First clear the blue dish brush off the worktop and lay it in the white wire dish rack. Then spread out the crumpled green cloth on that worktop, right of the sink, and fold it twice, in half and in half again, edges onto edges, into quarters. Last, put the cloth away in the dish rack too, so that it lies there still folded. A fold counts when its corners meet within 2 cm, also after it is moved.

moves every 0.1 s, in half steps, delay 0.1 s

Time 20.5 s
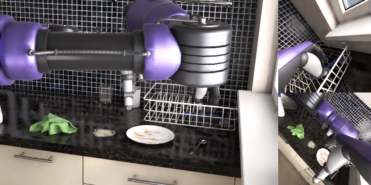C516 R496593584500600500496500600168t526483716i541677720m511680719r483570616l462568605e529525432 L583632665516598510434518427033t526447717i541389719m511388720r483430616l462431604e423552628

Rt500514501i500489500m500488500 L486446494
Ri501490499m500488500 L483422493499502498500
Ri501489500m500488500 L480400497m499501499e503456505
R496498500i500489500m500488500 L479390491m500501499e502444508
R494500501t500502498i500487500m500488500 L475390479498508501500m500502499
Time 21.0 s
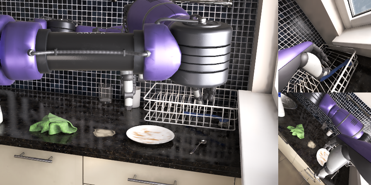C516 R495593584500600500496500600134t526498718i542657720m511660719r483570616l463569605e529525432 L579613670518598512436521426033t526447717i541389719m511387719r483430616l462431604e417544642

R492502502t500510500i500488500m500488500 L455404478497510504500
R487502505t500512500i500488500m500488500 L433424492497510506500m500501500
R484504508500502500500t500511500i500488500m500488500e499506521 L415450515494514510500
R482506509498504501500t500511500i500488500m500488500 L404470523492518515500
R482508509500504500500t500511500i500488500m500488500 L397484520490520516500e442500562
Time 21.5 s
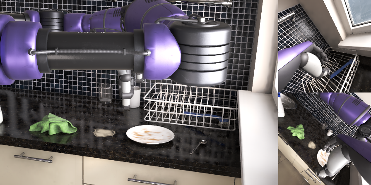C516 R493594585500600500498500600100t526512718i542637719m511640719r483570616l463569605e529524434 L560595670518598511428520434032t526447717i541389719m511389719r483430616l462431604e400539665

R480508508500504500500t500511500i500488500m500488500 L396492516492518515500e442500557
R480506508t500511500i500488500m500488500 L396492516492516515500e445500549
R481506510500502500500t500511500i500488500m500488500 L396492516492516515500e442504544
R482506509t500511500i500495500m500489500 L397490518492516515500e444498540
R481508507500502500500t500511500i500496500m500495500 L396494516493516517500
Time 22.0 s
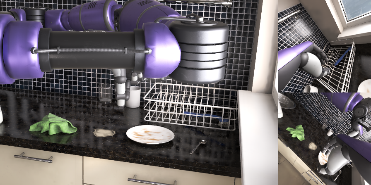C516 R489597588500600500500500600064t526530718i542619720m511621719r483570616l463569605e529525439 L532593674513599506417514445032t526447717i541389719m511389719r483430616l462431604e375539685

R480508508500504500500t500512500m500496500 L396494516493516517500
R481506510t500512500 L396494516494516514500
R479508511500502500500t500502500i500498500m500497500r500500499 L393496515494516514500
R477510512500504500500t500508498i499495499m500495498r499500496l500500497 L392500514494516514500e441498524
R475512513t500503500i500499500m500499500r499500500l500500499 L396502512494516514500e441494522
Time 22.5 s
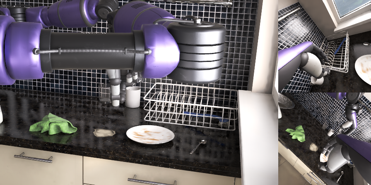C516 R484600591499600499504501600048t526542718i541616719m511616719r483570615l463569604e528526444 L504592677506600503409506458032t526447717i541389719m511389719r483430616l462431604e351539697

R473514517502504499500t500510498i500497499m500498499r500500497l500500498 L396508512495514512500
R469520518502508499500t500501501i500503500m501503501r500500502l501500502 L394516508496514509500
R465520523501508497500 L393520506497516508500
R462522527499508498500i500503501 L394526504497516506500
R460524528500508500500t500499500m500501500 L395528503497516506500e423506509
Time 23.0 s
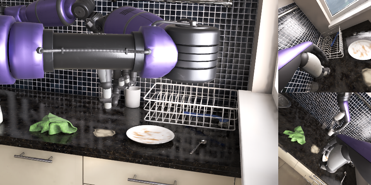C516 R476605597499600499510501599044t526547718i541617719m511617719r483570615l463569604e527529454 L476596679503600502404503471032t526447717i541389719m511389719r483430616l462431604e323541703

R461526529502510499500 L394532501495516507500
R460526528502510499500 L395530503497516506500
R458526528502508499500 L394530501496516505500
R458526528502508499500 L394530501496514505500
R458526528501508497500 L395532503497514506500
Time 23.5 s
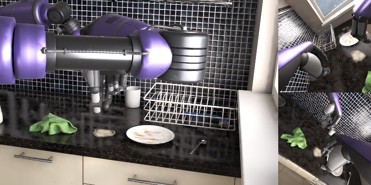C516 R466613606499600499519501598045t526546717i541617720m511617719r483570616l463569604e523533468 L449605679502600502401503486032t526447717i541389719m511389719r483430616l462431604e293540703

R458526528502508499500 L397532502497516506500
R460524528502508499500 L394532501496516505500
R462526527502508499500 L395530503497514504500
R464524526502508499500 L403526501497512504500
R466520522502506499500 L414524500496512505500
